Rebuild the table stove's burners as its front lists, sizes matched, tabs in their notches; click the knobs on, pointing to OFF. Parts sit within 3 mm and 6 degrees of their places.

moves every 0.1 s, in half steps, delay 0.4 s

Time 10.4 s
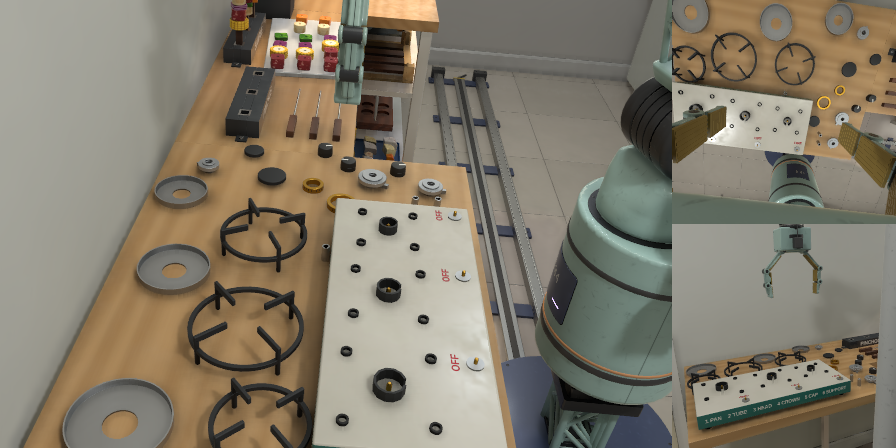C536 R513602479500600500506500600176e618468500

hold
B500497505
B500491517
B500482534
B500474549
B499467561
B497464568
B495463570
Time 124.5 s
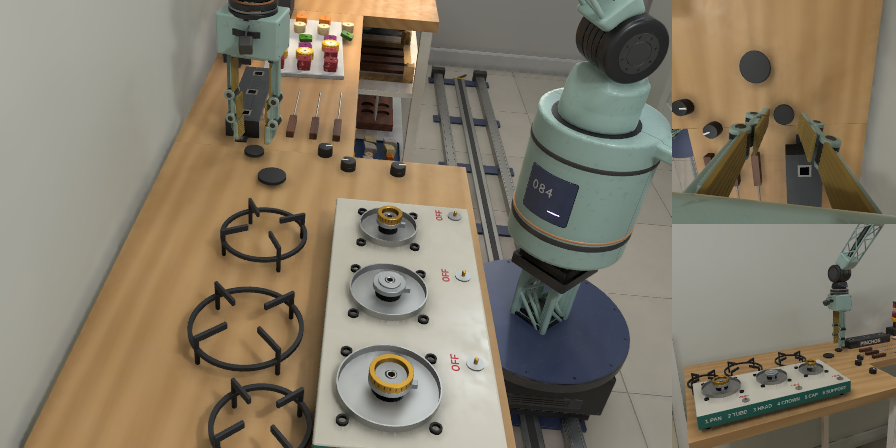C536 R471671562501600500403501522051e553504579

R502528500
R500520498
R498514498
hold
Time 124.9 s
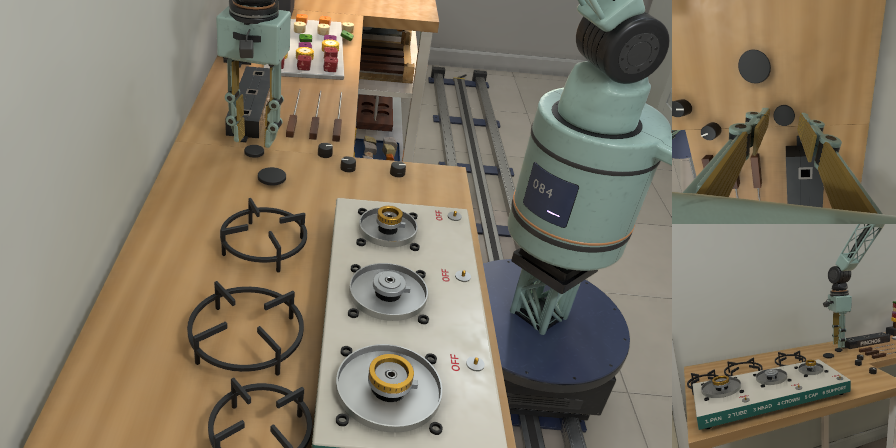C536 R471674562500600500403500522051e552505579

hold
R502500500500500500483
hold
R500500500
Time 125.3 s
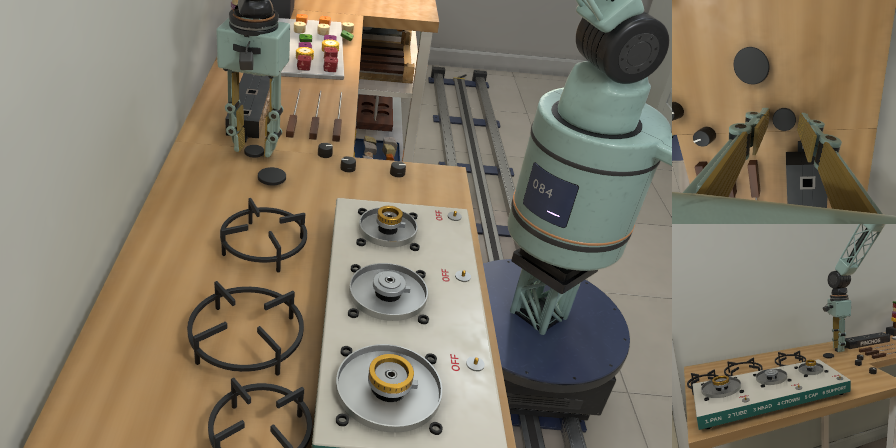C536 R471678562500600500403500522051e550508578

hold
hold
hold
R500500500500500500492
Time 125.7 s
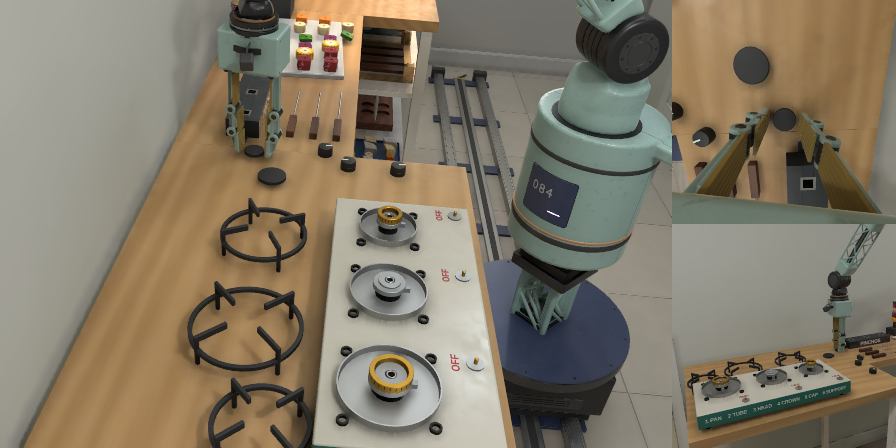C536 R471679562500600500403500522047e550508578

hold
hold
R500482500
R500462500
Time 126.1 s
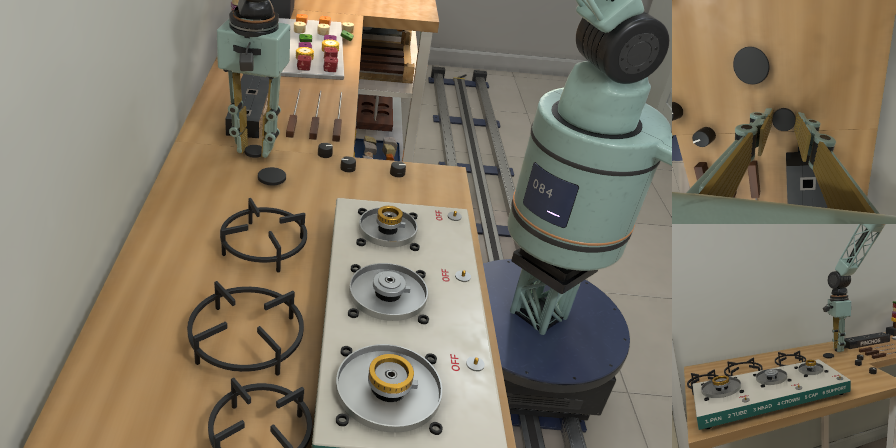C536 R471679562500600500403500522039e550508578

R504436494500502500500
R511418484500504500500
R530406465500506500500
R547406442500508500500
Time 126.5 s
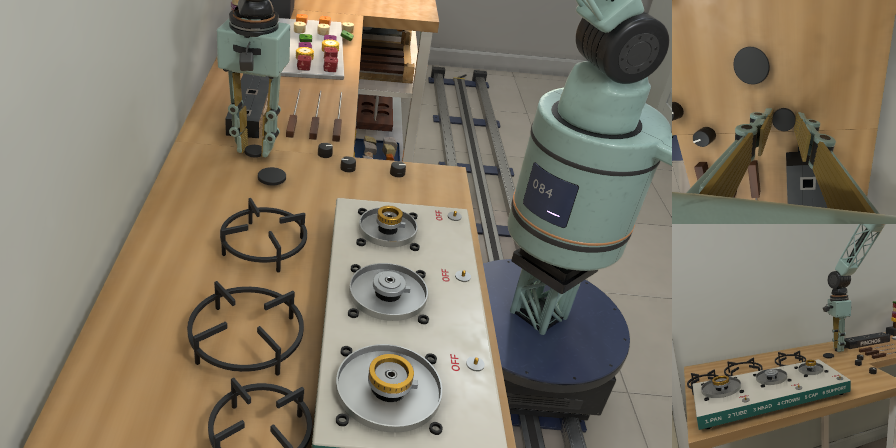C536 R471678562500600500403500522039e550507578

R564426419500510498500
R577450406500510496500
R583476398500508496500
R585490396498508496500
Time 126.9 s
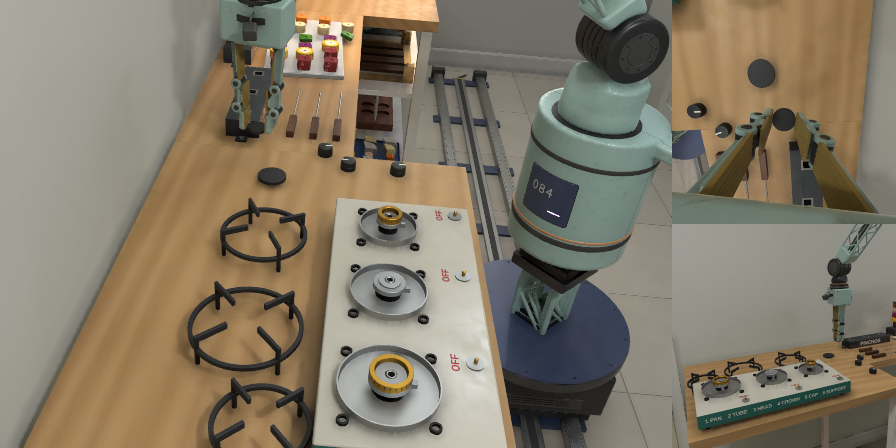C536 R474661558499600500403499525039e561498579

R585498394498508496500
R585502394496508496500
R585502394496510498500
R585502394496510498500
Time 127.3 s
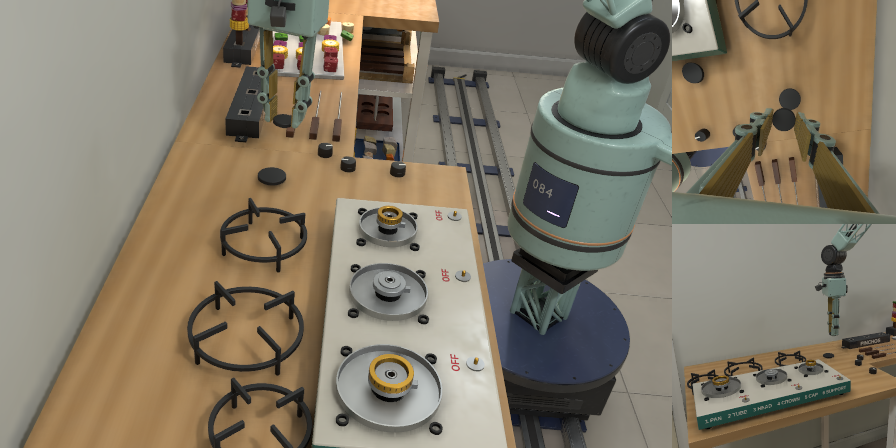C536 R489649540499600501405498532039e576490571

R587502394496508496500
R585504396496508496500
R579506404496508496500
R568510413496508496500
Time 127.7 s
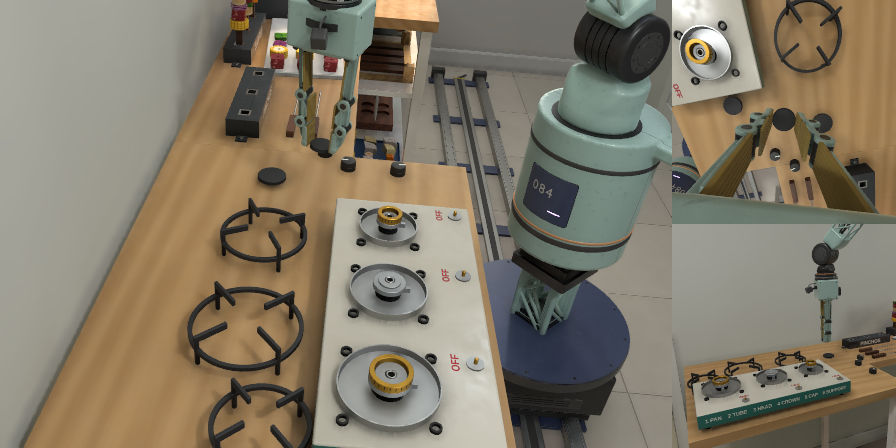C536 R507649517498600501408498538039e586487560

R555512429
R543516446496502496500
R526520467496502498500
R511520484
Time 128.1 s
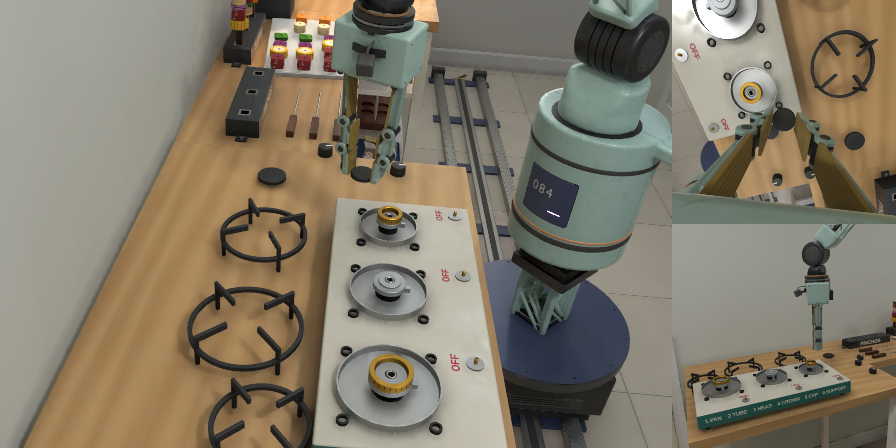C536 R524649496498600502410498544039e594486550

R502512496
R500506500
hold
hold
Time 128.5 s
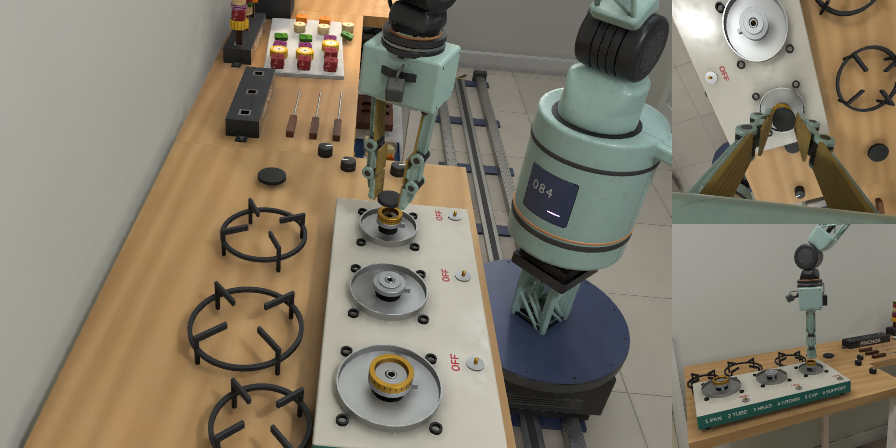C536 R534652484499600501412499547039e597488544

hold
R500502500
R500504500
R500506500
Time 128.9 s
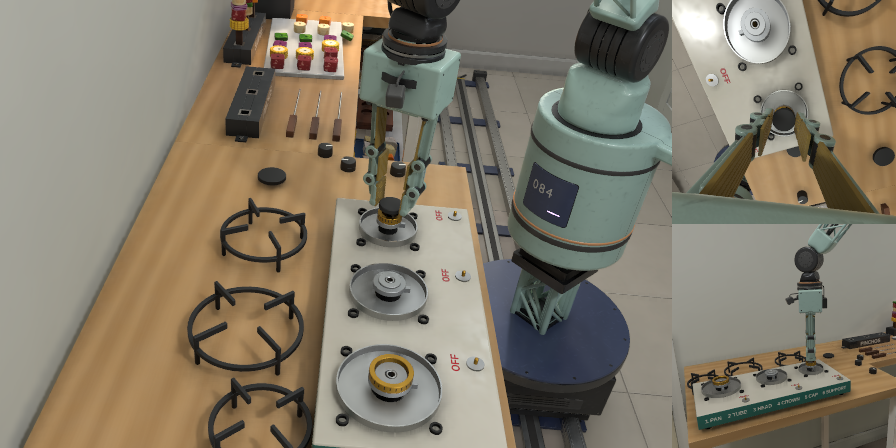C536 R534654484500600500412500547039e596488543

R500508500
R500510500
R500510500
hold
hold
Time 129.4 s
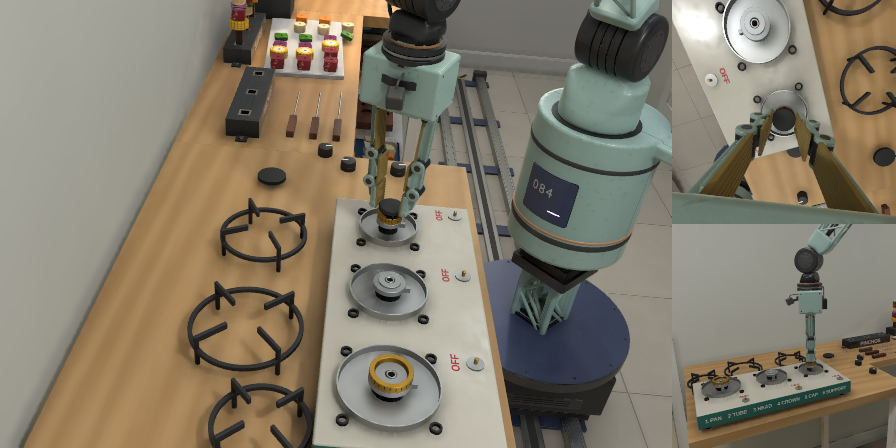C536 R534655484500600500412500547039e596489543

hold
R500502500500500500512
hold
hold
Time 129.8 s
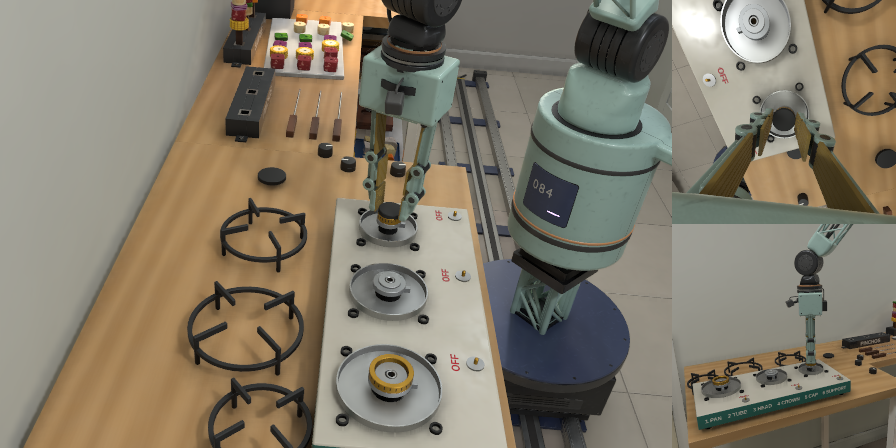C536 R534657484500600500412500547039e595489542

hold
hold
hold
R500486500
R500472500
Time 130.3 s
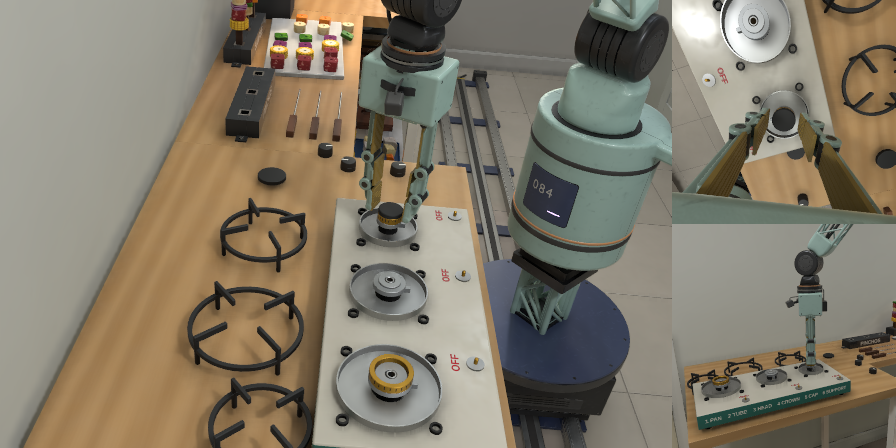C536 R534657484500600500412500547051e595489542

R500458500
R500458500
R500464500
R500478500
R500490500
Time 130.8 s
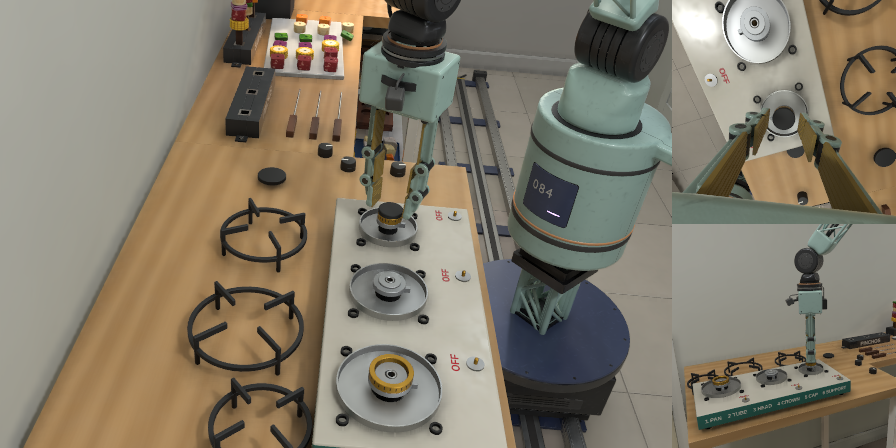C536 R534654484500600500412500547051e596488543

hold
hold
hold
B500501496
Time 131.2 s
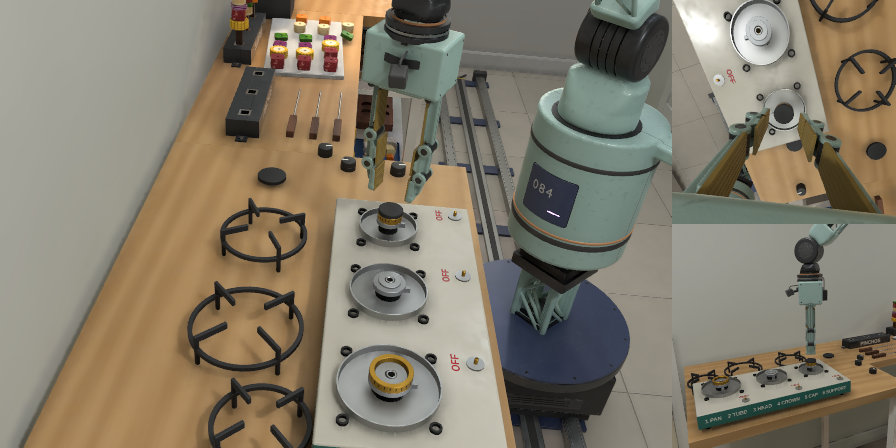C536 R534647484500600500412500547051e600486546

B502503484
B506506467
B509509451
B510512439
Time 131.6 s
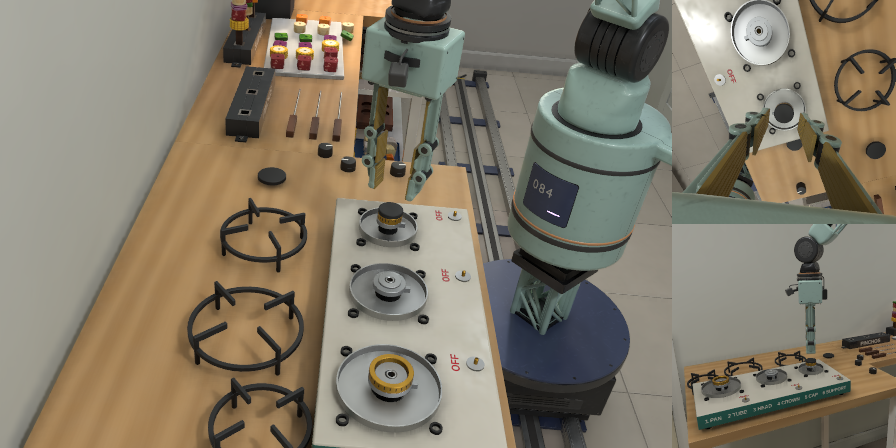C536 R534646484500600500412500547051e600486546

B510514433
B509514432
B508513437
B507511446
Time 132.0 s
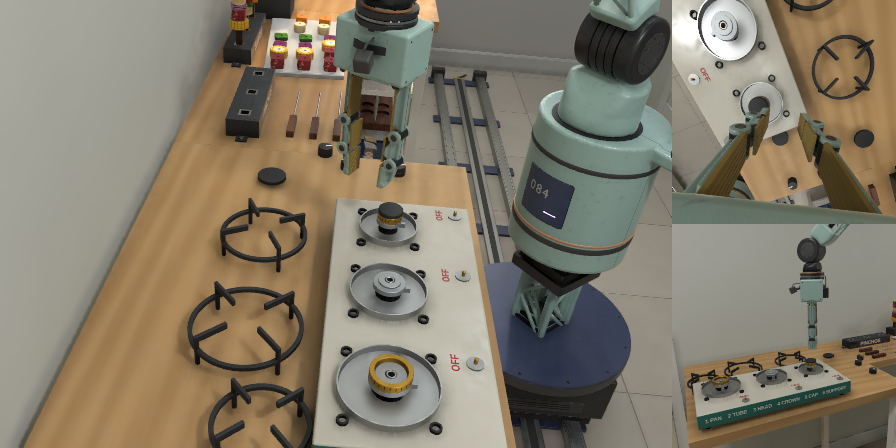C536 R521646494500600500417500556051e595485549

R500500498 B505509460
B502505477
hold
hold
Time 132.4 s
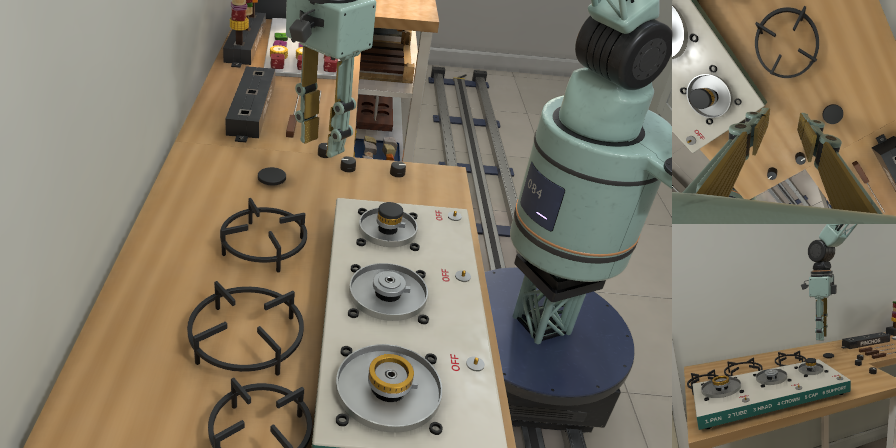C536 R503646517500600499430501571051e585486556

hold
R500500500502500500500
hold
hold
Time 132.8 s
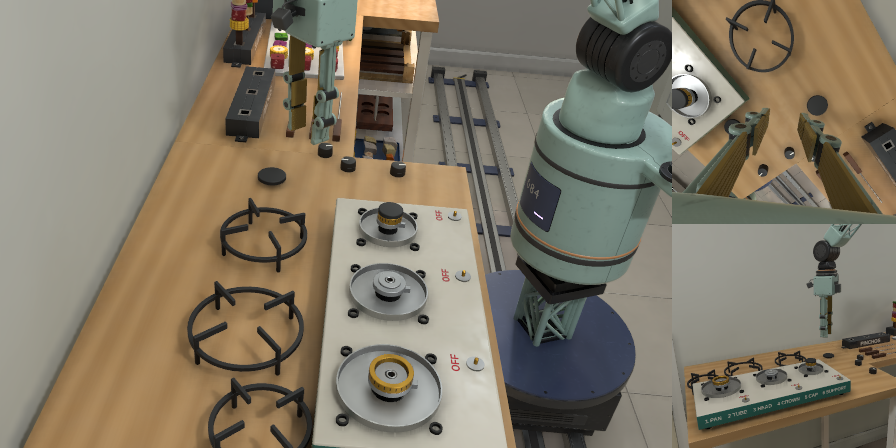C536 R499646524500600499434501575051e582486560

R489500512500500500515
R475500523
R456502538
R446506547
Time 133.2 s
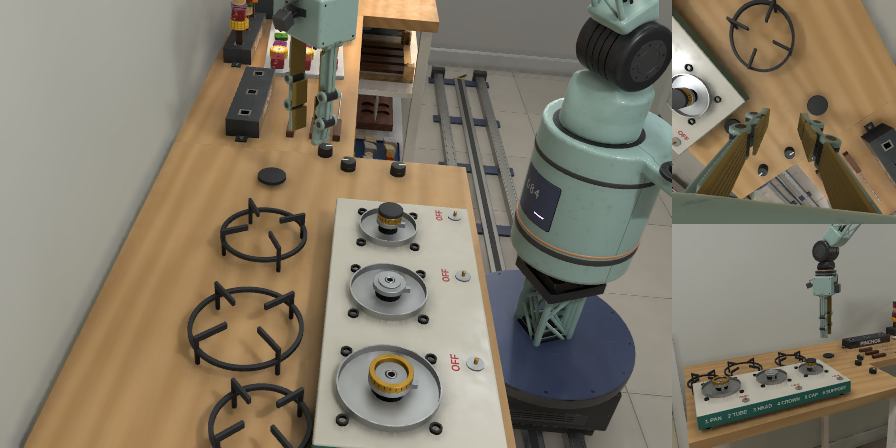C536 R499646524500600500434500575051e582486559

R441526551
R450550544
R465574530502498502500
R477586519
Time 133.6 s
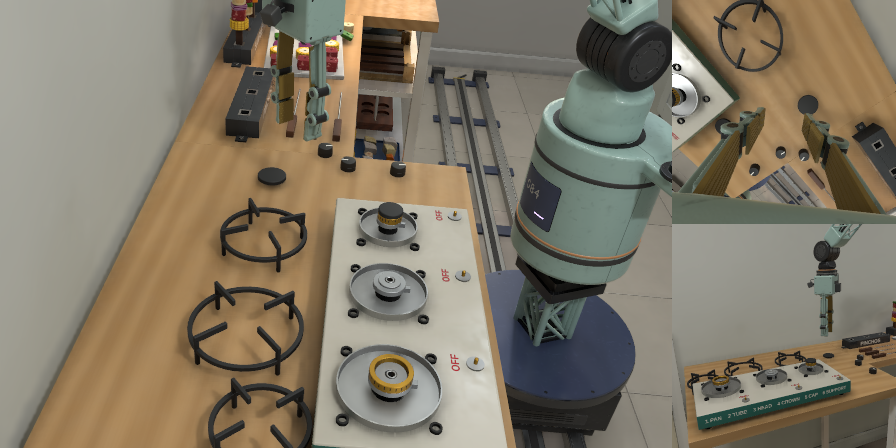C536 R492646530500600500434500575066e579487561

R490580510
R496564506
R500542502
R500528500
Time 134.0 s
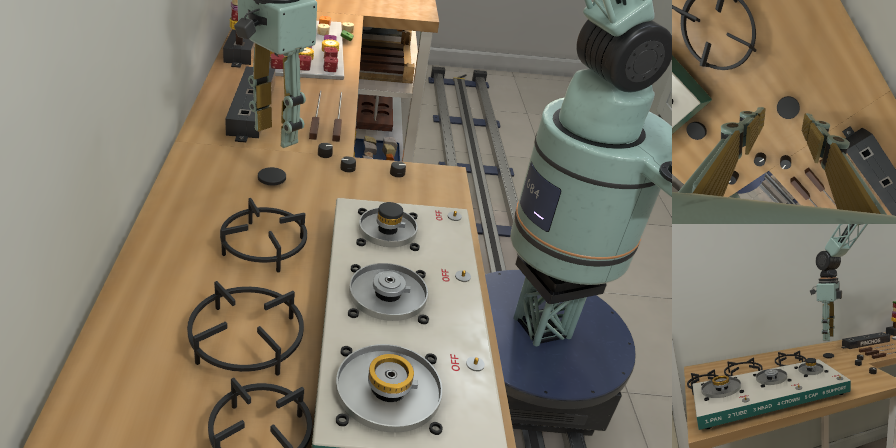C536 R483658538502600499433501575066e567493564

R502512498
hold
R500500500
hold
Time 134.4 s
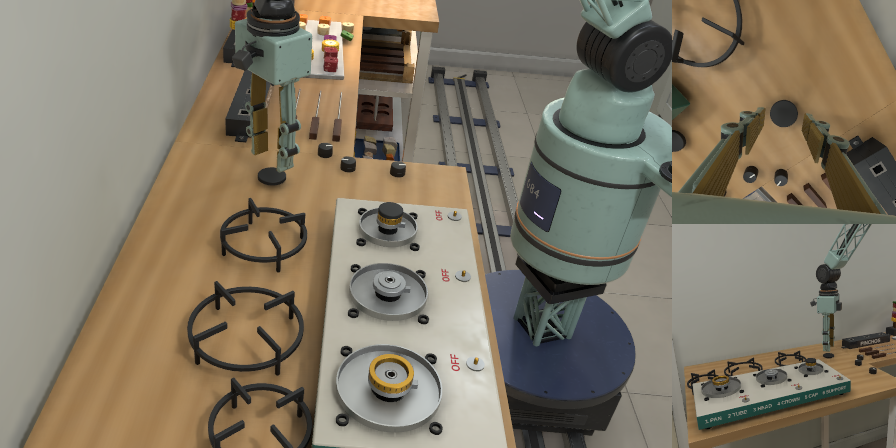C536 R482670539501600500433500574066e559499562

R500502500
R502512500
R500524500
R500530500
R500528500
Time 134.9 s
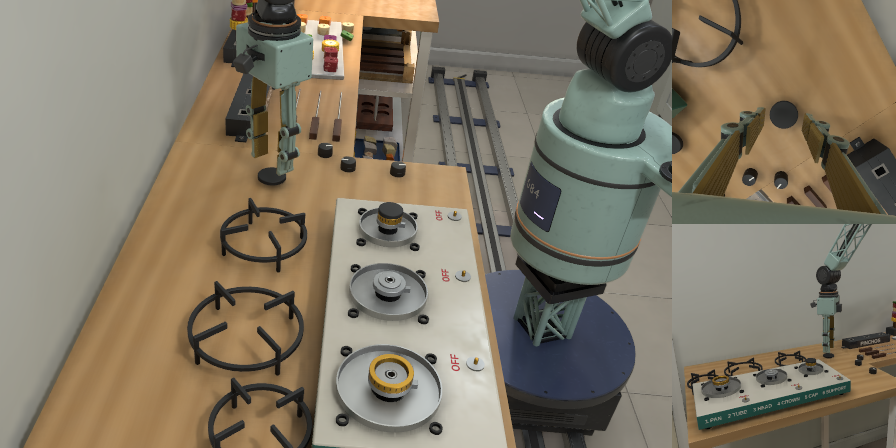C536 R482671539500600500433500574066e559500562

R500520500
R498512500
R500504500
hold
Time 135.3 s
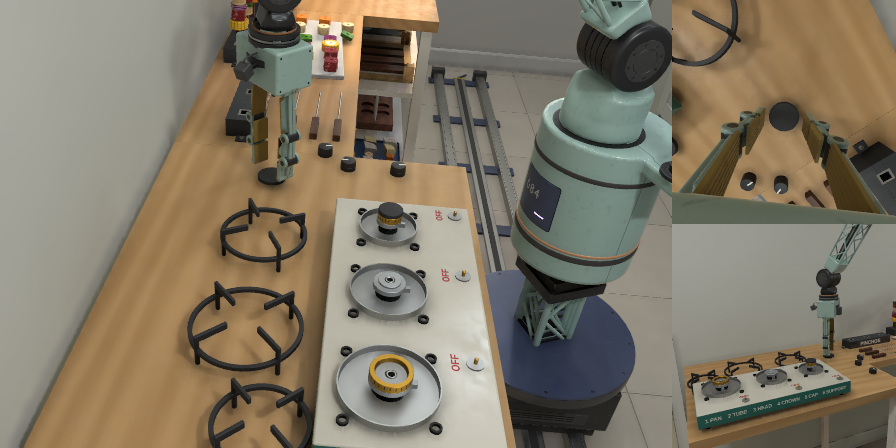C536 R482675539500600500433500574066e556502561

hold
R500500500500500500482
hold
hold
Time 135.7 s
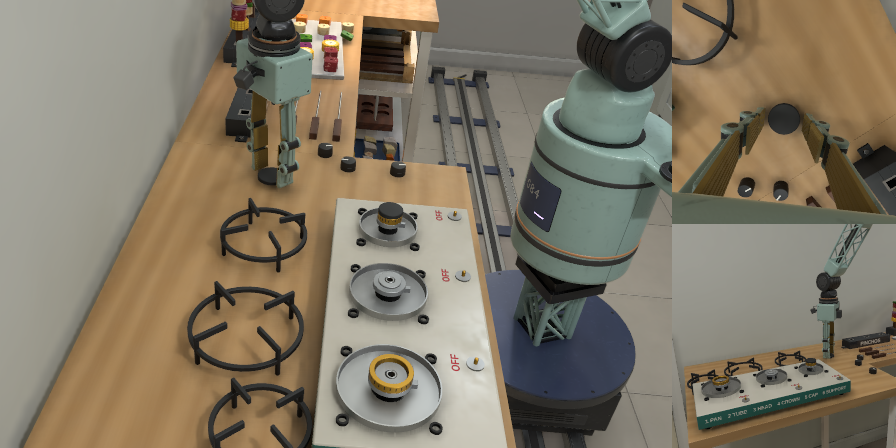C536 R482679539500600500433500574066e554503561

hold
hold
R500500500500500500492
hold
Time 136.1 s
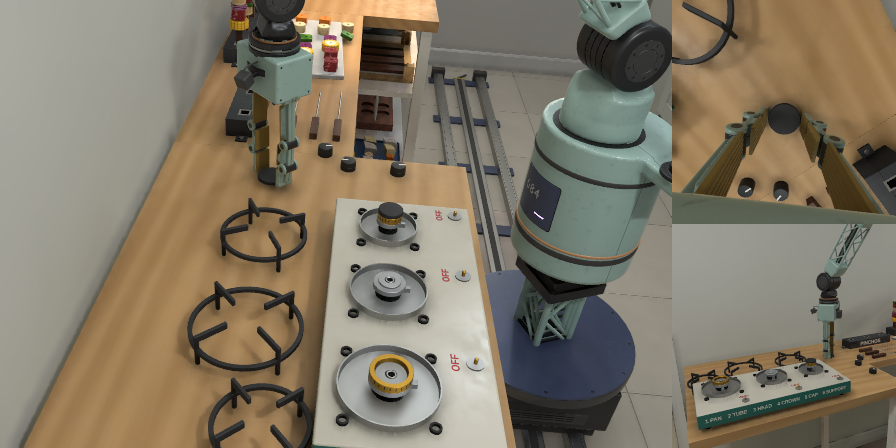C536 R482679539500600500433500574054e555503561

hold
R500484500
R500464498
R502440494
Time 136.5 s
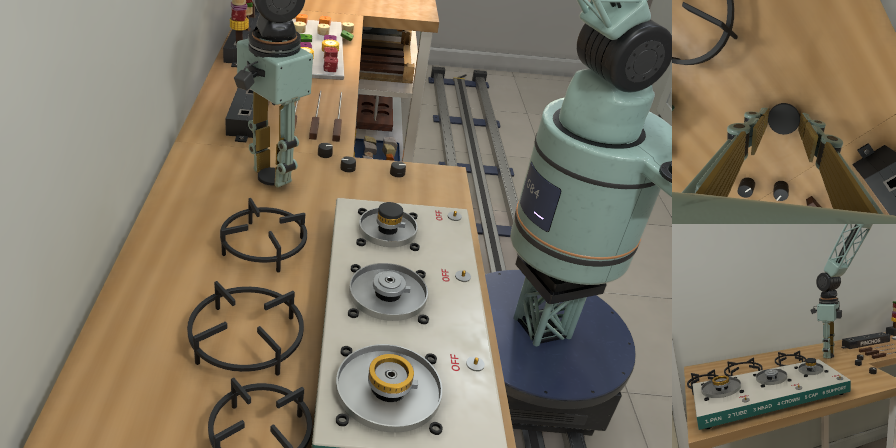C536 R482679539500600500433500574054e555503561

R505424484
R512410463
R521408439
R528424413
